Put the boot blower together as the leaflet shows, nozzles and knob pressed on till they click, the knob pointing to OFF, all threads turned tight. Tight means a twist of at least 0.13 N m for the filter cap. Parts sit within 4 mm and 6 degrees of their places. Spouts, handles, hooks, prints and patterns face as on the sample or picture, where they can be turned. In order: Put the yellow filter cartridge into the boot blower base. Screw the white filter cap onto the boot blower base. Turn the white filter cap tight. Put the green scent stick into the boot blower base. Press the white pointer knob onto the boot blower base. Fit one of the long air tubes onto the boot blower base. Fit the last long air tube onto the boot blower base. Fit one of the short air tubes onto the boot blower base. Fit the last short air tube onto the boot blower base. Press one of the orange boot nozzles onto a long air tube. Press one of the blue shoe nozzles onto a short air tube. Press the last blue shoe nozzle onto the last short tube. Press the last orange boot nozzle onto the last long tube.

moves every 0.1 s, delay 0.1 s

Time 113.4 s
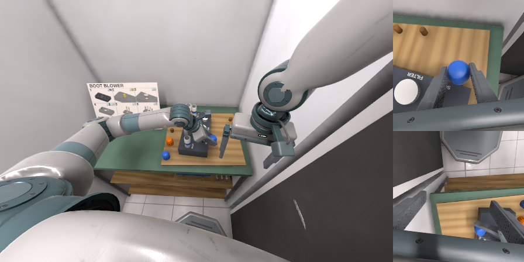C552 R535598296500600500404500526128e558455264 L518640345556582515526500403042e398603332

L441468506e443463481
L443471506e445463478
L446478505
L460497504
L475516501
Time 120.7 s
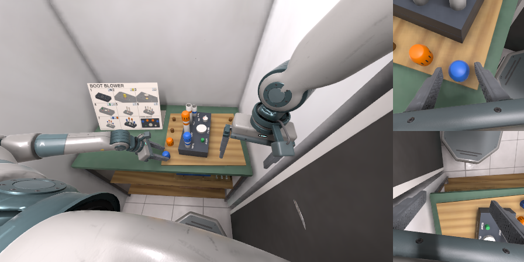C552 R535599296500600500404500526128e558455265 L454668340549584522542499409064e348582293

hold
hold
hold
L501499499
L501499499500500500468
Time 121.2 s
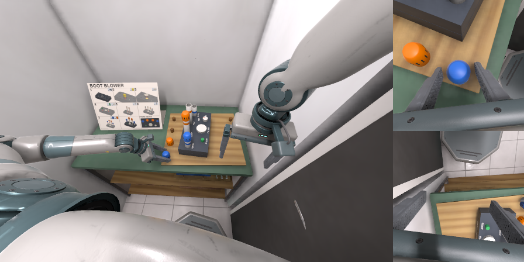C552 R535598296500600500404500526128e559455264 L455672340549584522542499409064e349584294

hold
hold
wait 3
L501490498501500500500
L500480499
L500468501501497500500
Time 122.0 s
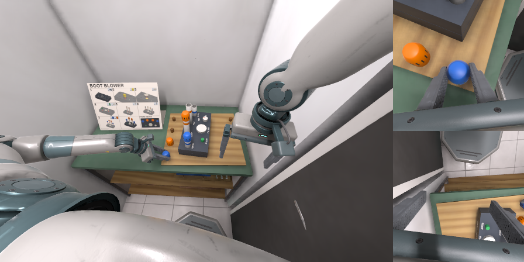C552 R535598296500600500404500526128e559455264 L456671340549584522542499409042e349584294

L498461506501494500500
L494459520501492500500
L489461536500491500500
L487466550500490500500
L486470557500490500500
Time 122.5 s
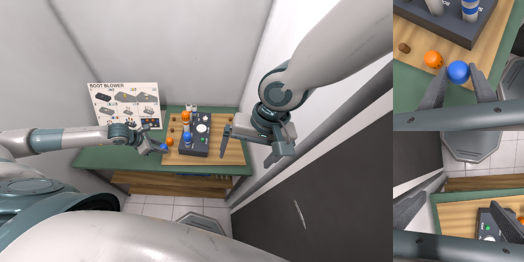C552 R535598296500600500404500526128e559455265 L454657346547584527549501413042e347578295

L491471560501490500500
L497471561501490500500e514505523
L506470560501489500500e520509530
L513468559501489500500
L520468557500489500500
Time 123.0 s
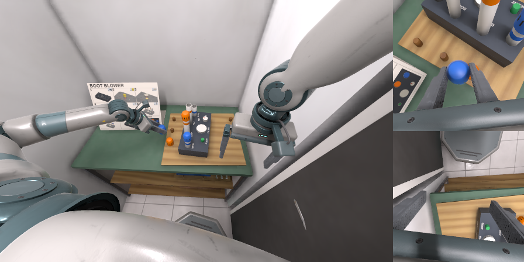C552 R535598296500600500404500526128e559455264 L451645371543584533561500421042e351578302

L524467555500490500500
L529467552501490500500
L533467549501490500500
L538467545501490500500
L542467542501489500500
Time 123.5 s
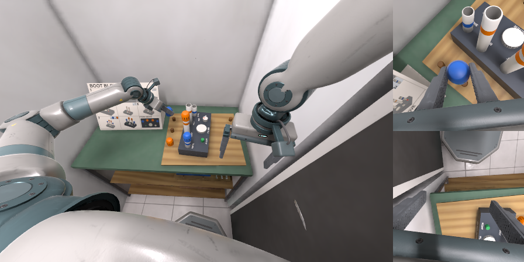C552 R535598296500600500404500526128e558455264 L461632393538584539572500430042e366583318

L548469536501489500500
L553471530501489500500
L558475523501490500500
L559482518501490500500
L551502512501490500500
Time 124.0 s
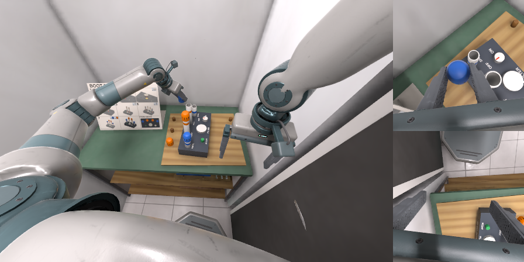C552 R535598296500600500404500526128e558455264 L480620408532584544582500442042e388585336

L540522508500490500500e541513514
L523536505500490500500
L511539502500491500500
L503535500501493500500
L501527499
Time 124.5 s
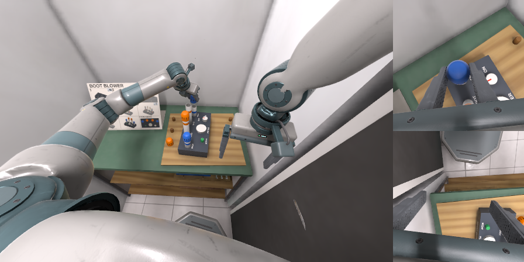C552 R534598296500600500404500526128e557455264 L495628413525584548589500454042e404590342

L500517498
hold
hold
hold
hold
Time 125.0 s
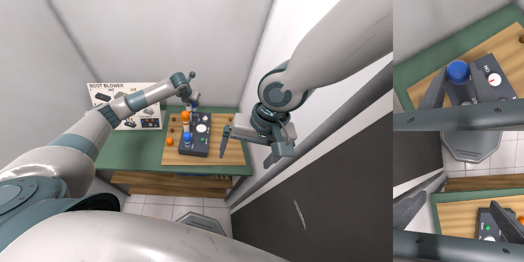C552 R535598296500600500404500526128e558455264 L495636413523584550590500457042e405594340

L500499500
L500499501
L500501501
L501503500
L501505499
L501506499
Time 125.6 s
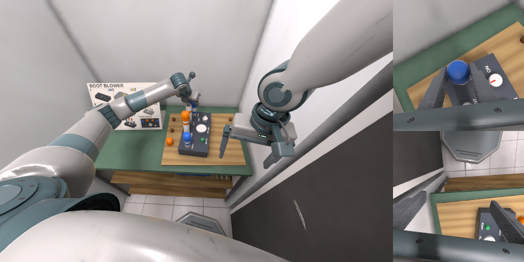C552 R535598296500600500404500526128e558455264 L495637413523584550590500457042e405594340

L501506499
L501506498
L501507498
L501509498499500500500
L500511499
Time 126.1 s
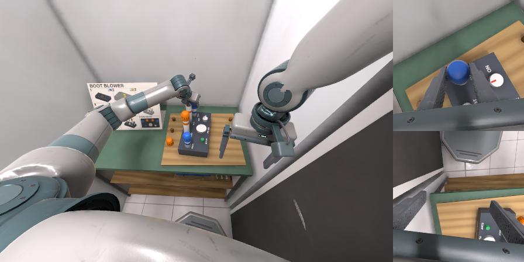C552 R535598296500600500404500526128e558455264 L495639414524583550590500457042e405595340

L500512499498500501500
L500514499
L500516498
L500518498
hold
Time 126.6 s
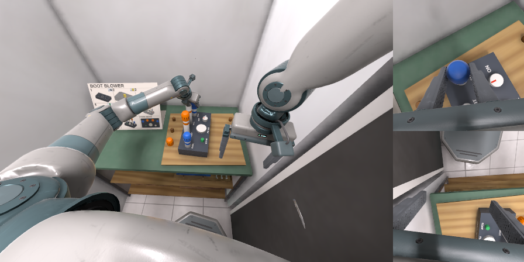C552 R535599296500600500404500526128e558456265 L495639414524583551590500457042e406596340

L499518499
hold
hold
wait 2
L500519498497500502500
L500521498
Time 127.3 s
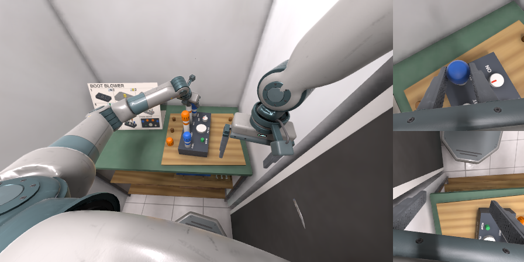C551 R535599297500600500404500526128e558456266 L495640415524583551590500457042e406597340

hold
hold
hold
hold
hold
hold
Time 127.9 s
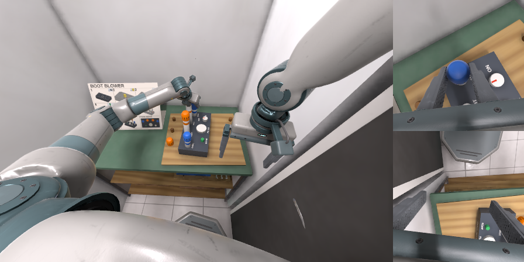C551 R535599297500600500404500526128e558456266 L495641415524583551590500457042e406597341

L499509498498500501500
L499501499499500500500
L499499499
L500499499499500500514
L500499498
hold
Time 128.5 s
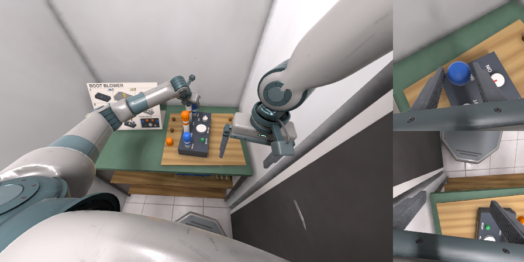C552 R535598296500600500404500526128e558455264 L495641413524583550590499457056e405596339

hold
hold
hold
hold
hold
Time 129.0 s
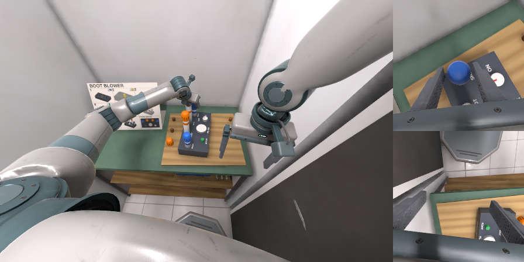C552 R535598296500600500404500526128e558455264 L495640413524583550590499457056e405596339

L500490496501500501500
L499480493
L497467490
L495458489
L489452491500503500500
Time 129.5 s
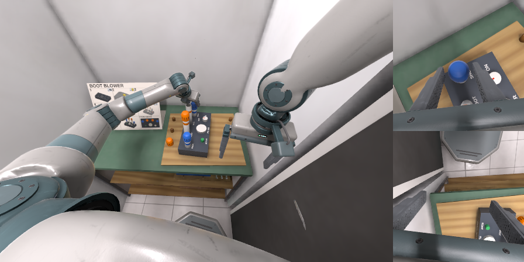C552 R535598296500600500404500526128e558455264 L494634411523583550590500457056e404594340

L480454495500506500500
L464472499500509500500
L449493501500510500508
L440513498500510500500
L438524491500510500500
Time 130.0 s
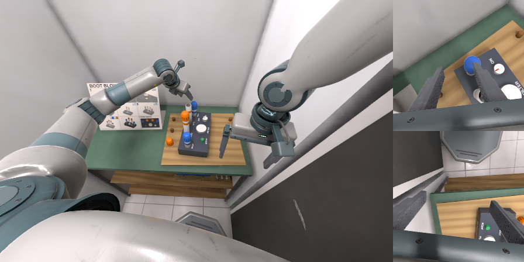C552 R535598296500600500404500526128e558455264 L481622410528583548586501449064e393587338

L442530480500510500500
L448533470500510500500e447496459
L455534461500510500500
L461535455500510500500
L468535448500510500500
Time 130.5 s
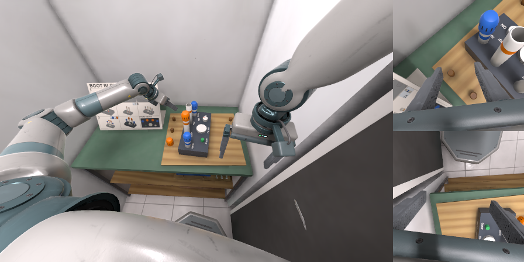C552 R535598296500600500404500526128e558455264 L459635401535583544578501437064e370585322

L475534444500511500500
L486532439499511500500
L497529436499511500500
L506526438499510500500
L511523443500510500500
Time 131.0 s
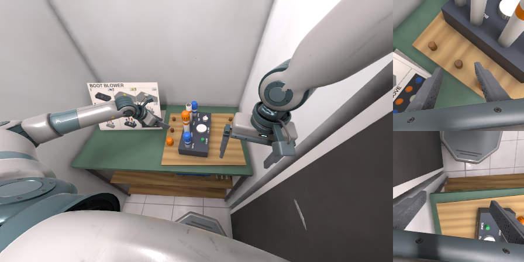C552 R535598296500600500404500526128e559455264 L451649378541583538567501426064e355582305

L511522454500510500500
L509521466500510500500
L505515480
L503507489
L502501496
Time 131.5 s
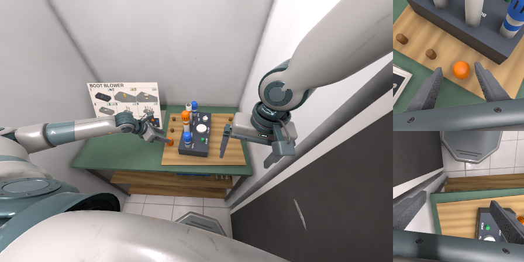C552 R535598296500600500404500526128e559455264 L454657362545583533558501418064e352583299

hold
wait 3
L504512501499501500500e505506505
L508526503e509514507
L510535504
L510534505
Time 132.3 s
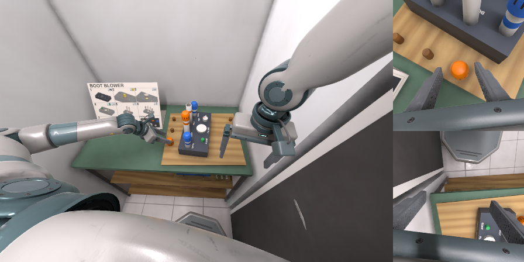C552 R535598296500600500404500526128e559455264 L455661363546583531557500418064e353585301

L507525503
L504515501
L502507500
hold
hold
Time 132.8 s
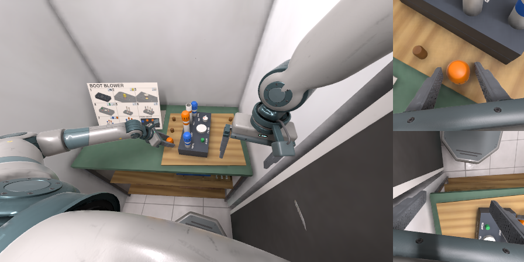C552 R535598296500600500404500526128e558455264 L458671364546583531557500418064e357591302

hold
L501499499500500500468
hold
hold
hold
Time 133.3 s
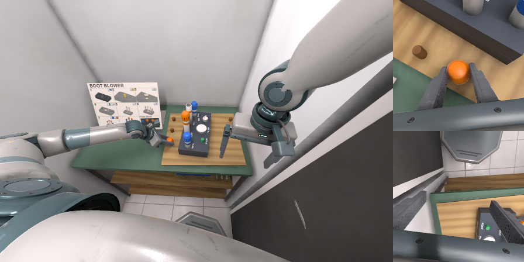C552 R535598296500600500404500526128e558455264 L458672364546583531557499418043e357592302

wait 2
L500489499501500500500
L500478499
L500465501501499500500
L501457504
L502451515
L503448528
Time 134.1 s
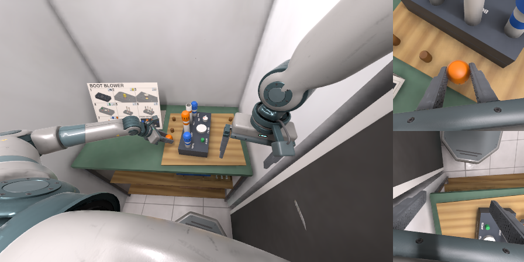C552 R535598296500600500404500526128e558455264 L458663365546583532557500418043e355588302

L507447538
L512447541
L519445540e521493532
L524444536e526493536
L529443533e530493538
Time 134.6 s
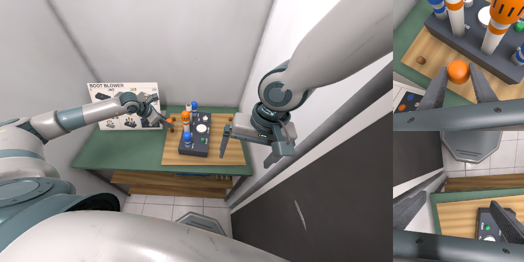C552 R535598296500600500404500526128e558455264 L461642379546583532557500418043e359583311

L533444529e532493538
L537444525501500500500
L540446521
L544450514
L546458507
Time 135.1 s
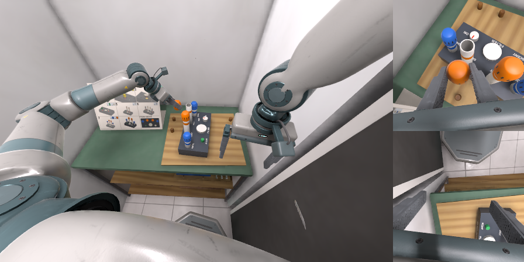C552 R535598296500600500404500526128e558455264 L474619391546583532557500418043e373580326

L538482502
L526506500
L513522499
L505524499
L501516499
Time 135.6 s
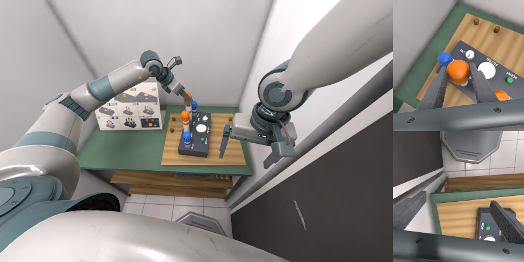C552 R535598296500600500404500526128e558455264 L488613393546583532557500418043e384580335

hold
hold
hold
hold
L501499498
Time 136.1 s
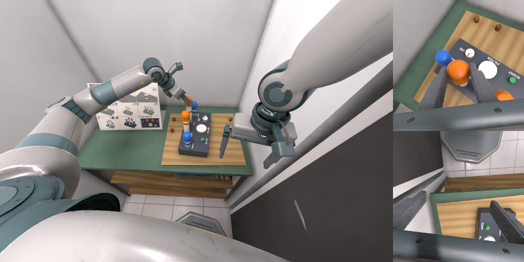C552 R535598296500600500404500526128e558455264 L488618394546583532557500418043e384582334

hold
L501500498500500499500
L501501499
L501503499
L500505499
L500506498
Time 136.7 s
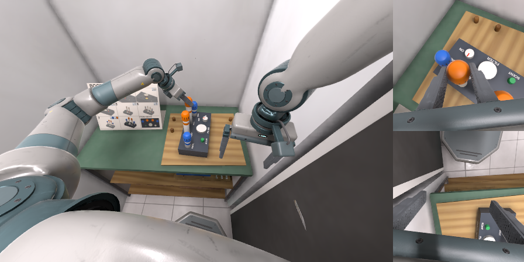C552 R535598296500600500404500526128e558455264 L488618394547582532557500418043e384583334

L500507498
L501506498
L501507499
L501509499499500501500
L500511499
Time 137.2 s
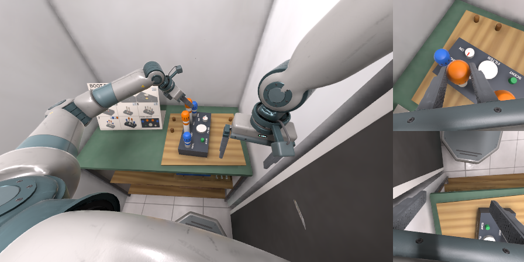C552 R535598296500600500404500526128e558455264 L488620394547582533557500418043e384584333

L500512499
L501514498
L501516498498500502500
L501518498
L501519498
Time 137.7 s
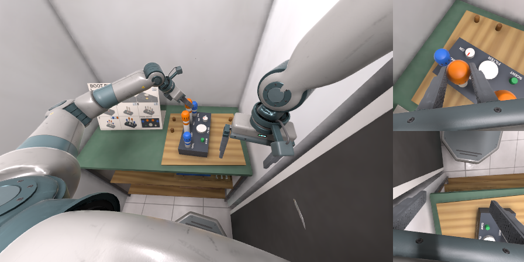C552 R535599296500600500404500526128e558456265 L488621395547582533557500418043e384585334

hold
hold
hold
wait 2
L500519498
L500521498497500503500
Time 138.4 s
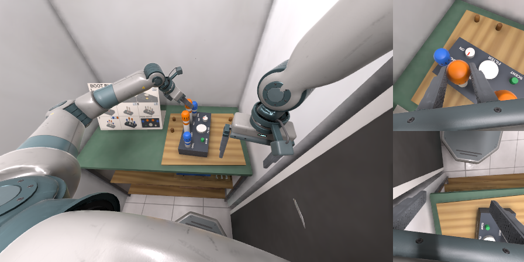C551 R535599297500600500404500526128e558456266 L488622395547582533557500418043e384585334

L500521498
hold
hold
hold
hold
L501510498498500502500
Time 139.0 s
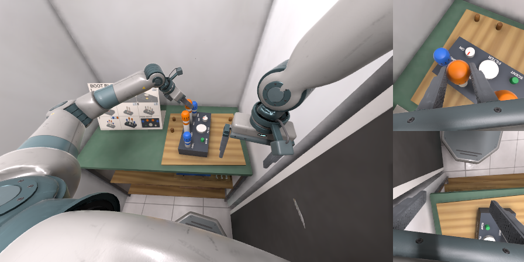C551 R535599297500600500404500526128e558456266 L488622395547582533557500418043e384585334

L501501498499500501500
L501499498
L501499498499500500513
hold
hold
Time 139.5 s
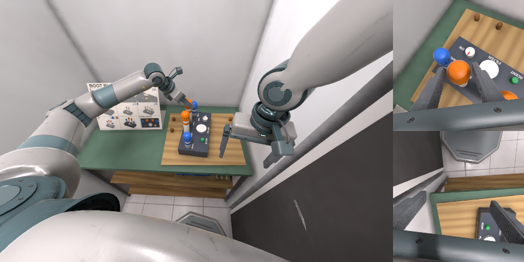C552 R535598296500600499404500526128e558455264 L488622394547582532557499418056e384585333

hold
hold
hold
hold
hold
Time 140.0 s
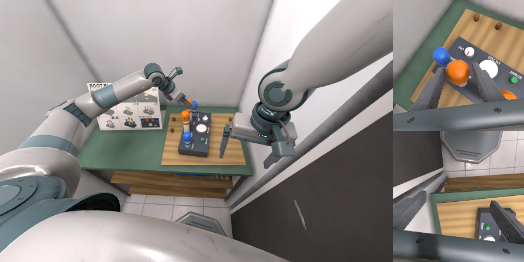C552 R535598296500600500404500526128e558455264 L488622393547582532557499418056e384585333

L498492497501500501500
L496483496
L493472495
L492465493
L488458490
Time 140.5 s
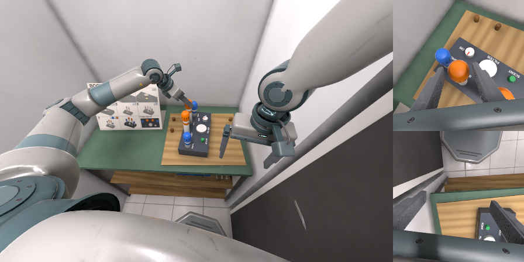C552 R535598296500600500404500526128e558455264 L487617393546582533557501418056e383583333

L484456486
L476458481e478475491
L470464477500501500525
L469470476
L472477478
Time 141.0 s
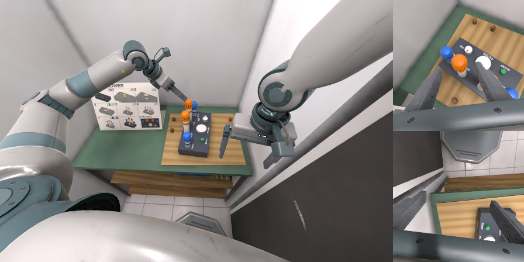C552 R535599296500600500404500526128e558455264 L478601386546582533557501418080e375574330

L480488483
L488500489
L495504494
hold
L500500498
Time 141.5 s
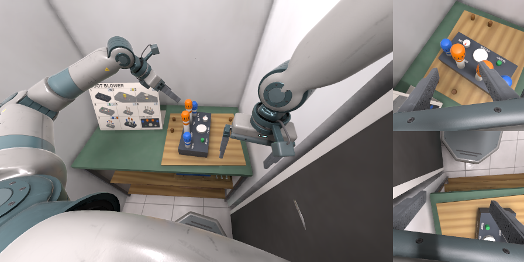C552 R535599296500600500404500526128e558455264 L471598381547582533557501418081e368570325

hold
hold
hold
hold
hold
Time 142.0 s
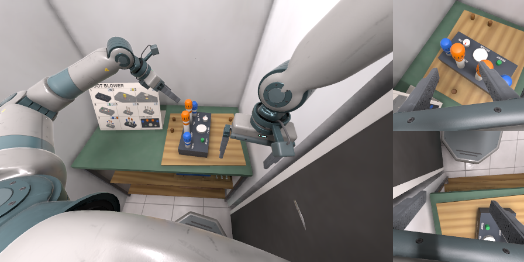C552 R535599296500600500404500526128e558455264 L471598381547582533557500418081e367570324

hold
hold
hold
hold
hold
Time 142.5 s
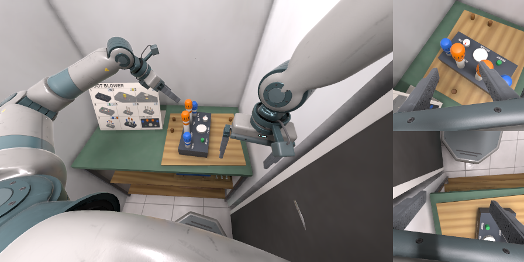C552 R535599296500600500404500526128e558455264 L471598381547582533557500418081e367570324

done
